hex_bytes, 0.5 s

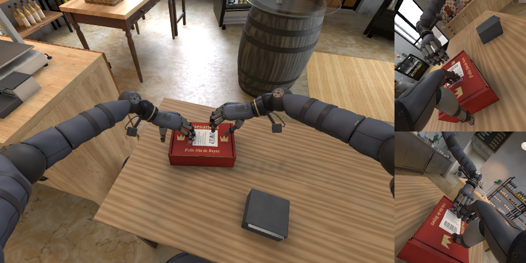R 85 549 435, -38 92 2, -92 -38 3, 40, tips 15 20 125, 21 74 126, 4 74 126, -12 75 122, -28 77 110. L -76 598 431, 17 99 0, -98 17 3, 96, tips 15 10 124, 21 -104 124, 4 -104 125, -12 -105 122, -27 -102 103. Base. Head 0 52. Camera 1480, 0 79 62, 100 0 0

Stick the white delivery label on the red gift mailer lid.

8197FF8469638078030007FF6F17F87FB8FD7FD7FF90D8037FF9088008088E77B28008008008008008001EC800800800800800800800800800800800800800800800800800800800800
